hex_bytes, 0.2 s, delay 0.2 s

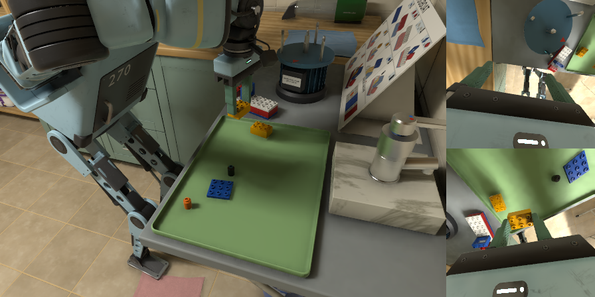R 18 359 600, -1 100 0, -61 0 -79, 46. L 168 175 956, 0 100 0, -41 0 -91, 110. Camera 475, -3 63 77, 100 5 0

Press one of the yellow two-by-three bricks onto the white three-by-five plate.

7285BA7D6804817834AB67FF800800800800800000
